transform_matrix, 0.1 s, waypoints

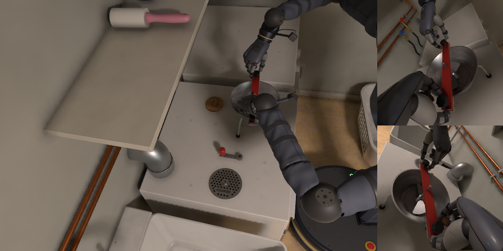R 490 -291 1021, -1 -1 -100, 68 73 -1, 22, tips 15 21 124, 15 73 125, 7 43 72, -10 41 62, -21 39 56. L 515 -65 1021, 1 0 -100, -30 95 0, 22, tips 15 -21 124, 15 -73 126, 6 -43 72, -10 -40 61, -21 -39 56. Base. Camera 591 599 1915, 15 -57 -81, -99 -7 -13
right matrix: -0.733 0.681 -0.009 0.490 0.681 0.733 -0.008 -0.291 0.001 -0.012 -1.000 1.021; gripper: 0.022; thumb: 0.015 0.021 0.124; index: 0.015 0.073 0.125; middle: 0.007 0.043 0.072; ring: -0.010 0.041 0.062; little: -0.021 0.039 0.056
left matrix: -0.954 -0.299 0.008 0.515 -0.299 0.954 0.003 -0.065 -0.008 0.001 -1.000 1.021; gripper: 0.022; thumb: 0.015 -0.021 0.124; index: 0.015 -0.073 0.126; middle: 0.006 -0.043 0.072; ring: -0.010 -0.040 0.061; little: -0.021 -0.039 0.056
base: 0.000 0.000 0.000

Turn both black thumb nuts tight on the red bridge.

right matrix: -0.999 -0.032 -0.006 0.490 -0.032 0.999 -0.006 -0.291 0.006 -0.006 -1.000 1.021; gripper: 0.020; thumb: 0.016 0.023 0.124; index: 0.016 0.073 0.125; middle: 0.007 0.044 0.074; ring: -0.010 0.040 0.066; little: -0.021 0.039 0.060
left matrix: -0.472 -0.881 -0.003 0.516 -0.881 0.472 0.004 -0.065 -0.002 0.005 -1.000 1.021; gripper: 0.020; thumb: 0.015 -0.023 0.124; index: 0.015 -0.070 0.126; ring: -0.010 -0.040 0.066; little: -0.021 -0.039 0.060
base: 0.000 0.000 -0.001
